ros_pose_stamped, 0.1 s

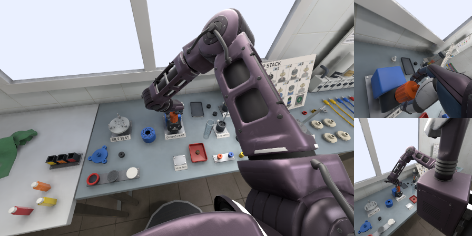R 505 -133 135, 0 -1 -100, 42 -91 1, 50, tips 12 8 105, 20 70 106, 5 70 106, -9 35 50, -19 35 44. Base. Head -18 52. Camera 123 -24 618, 59 -19 -79, -31 -95 0
pose: {position: {x: 0.5054, y: -0.1329, z: 0.1348}, orientation: {x: 0.977, y: 0.213, z: -0.003, w: 0.005}}
gripper: {position: 0.0497}
thumb: {thumb_x: 0.0121, thumb_y: 0.0077, thumb_z: 0.1047}
index: {index_x: 0.0200, index_y: 0.0702, index_z: 0.1057}
middle: {middle_x: 0.0054, middle_y: 0.0698, middle_z: 0.1058}
ring: {ring_x: -0.0088, ring_y: 0.0347, ring_z: 0.0501}
little: {little_x: -0.0188, little_y: 0.0347, little_z: 0.0440}
base: {forward: 0.0000, left: 0.0000, turn_left: 0.000}
head: {pan: -0.313, tilt: 0.908}

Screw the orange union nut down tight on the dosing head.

pose: {position: {x: 0.5057, y: -0.1327, z: 0.1352}, orientation: {x: 0.899, y: 0.439, z: -0.002, w: 0.005}}
gripper: {position: 0.0495}
thumb: {thumb_x: 0.0129, thumb_y: 0.0078, thumb_z: 0.1047}
index: {index_x: 0.0200, index_y: 0.0708, index_z: 0.1056}
middle: {middle_x: 0.0054, middle_y: 0.0704, middle_z: 0.1058}
ring: {ring_x: -0.0088, ring_y: 0.0339, ring_z: 0.0546}
little: {little_x: -0.0177, little_y: 0.0331, little_z: 0.0483}
base: {forward: -0.0001, left: 0.0000, turn_left: 0.000}
head: {pan: -0.312, tilt: 0.906}
